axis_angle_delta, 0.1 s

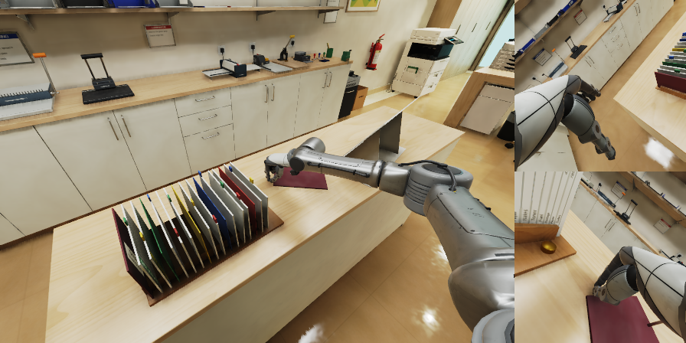R 783 -237 16, 14 11 -98, 74 65 18, 0, tips 18 44 133, 18 56 136, 7 48 73, -11 44 65. L 429 500 378, 0 0 -100, -100 -1 0, 104, tips 9 10 133, 25 -112 135, 6 -113 135, -11 -113 131. Base. Head -14 38. Camera 138 -20 586, 76 -19 -62, -24 -97 0

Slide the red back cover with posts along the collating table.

right position: -0.9 -0.6 -0.1; rotation: 0.11 0.73 0.68 0.7; gripper: 0.0; thumb: 0.0 0.2 -0.1; index: 0.1 -0.3 0.0; middle: 0.0 0.0 0.0; ring: 0.0 0.0 -0.1
left position: 0.0 0.0 0.0; rotation: 0.89 0.46 0.03 0.1
base: 0.0 0.0 0.0
